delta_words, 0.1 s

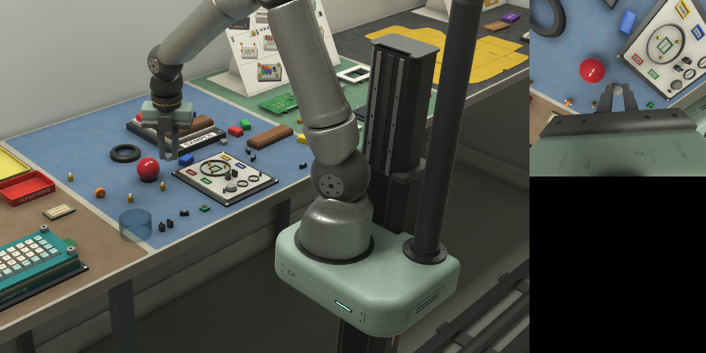R -197 799 1473, -1 100 -1, 100 1 -1, 18. Base. Camera 883, 2 50 87, 100 -3 0

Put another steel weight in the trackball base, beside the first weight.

R right 55 near 3 tipaway 0 close 4 B500500500
